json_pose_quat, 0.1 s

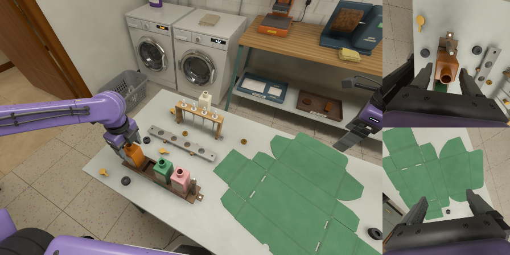R 466 -400 257, 0 0 -100, 77 -64 0, 94. L 412 271 130, 0 0 -100, 94 -35 0, 66. Base. Camera 126 10 649, 62 8 -78, 13 -99 0
{"right": {"position": [0.466, -0.400, 0.257], "rotation": [0.000, -0.906, -0.423, 0.002], "gripper": 0.094}, "left": {"position": [0.412, 0.271, 0.130], "rotation": [0.001, 0.821, 0.570, 0.001], "gripper": 0.066}, "base": [0.000, 0.000, 0.000]}

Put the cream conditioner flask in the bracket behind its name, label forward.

{"left": {"position": [0.411, 0.271, 0.171], "rotation": [0.001, 0.822, 0.570, 0.001], "gripper": 0.094}}
